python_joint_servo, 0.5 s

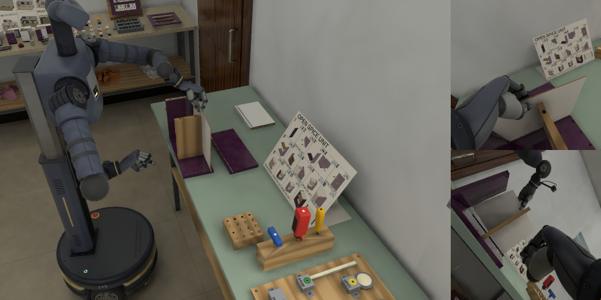R joints 31 57 -118 123 -89 -92 98, 333 -182 950, 89 -2 -46, 43 39 82, 0, tips 21 44 80, 18 47 124, 6 44 74, -10 40 66, -22 39 60. L joints 67 24 -71 113 30 -86 95, 549 -20 1106, 17 -37 -91, -98 -18 -11, 0, tips 15 -43 123, 24 -55 124, 6 -53 124, -10 -43 56, -22 -42 51. Torso joints 797. Base. Camera 476 -1526 2086, 10 77 -63, 99 -12 1
right.servo_j([0.549, 0.987, -2.057, 2.144, -1.548, -1.607, 1.707])
right.gripper.move(0.000)
right.move_thumb(0.021, 0.044, 0.080)
right.move_index(0.018, 0.047, 0.124)
right.move_middle(0.006, 0.044, 0.074)
right.move_ring(-0.010, 0.040, 0.066)
right.move_little(-0.022, 0.039, 0.060)
left.servo_j([1.175, 0.420, -1.235, 1.976, 0.519, -1.496, 1.664])
left.gripper.move(0.000)
left.move_thumb(0.015, -0.043, 0.123)
left.move_index(0.024, -0.055, 0.124)
left.move_middle(0.006, -0.053, 0.124)
left.move_ring(-0.010, -0.043, 0.056)
left.move_little(-0.022, -0.042, 0.051)
torso.move(0.797)
base.move(0.000, 0.000, 0.000)

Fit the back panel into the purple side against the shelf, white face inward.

right.servo_j([0.547, 0.986, -2.058, 2.141, -1.549, -1.608, 1.709])
right.gripper.move(0.001)
right.move_index(0.018, 0.048, 0.125)
right.move_ring(-0.010, 0.040, 0.067)
left.servo_j([1.166, 0.425, -1.264, 1.977, 0.495, -1.478, 1.679])
left.move_thumb(0.020, -0.086, 0.094)
left.move_index(0.019, -0.033, 0.113)
left.move_middle(0.004, -0.031, 0.109)
left.move_ring(-0.011, -0.043, 0.056)
torso.move(0.798)
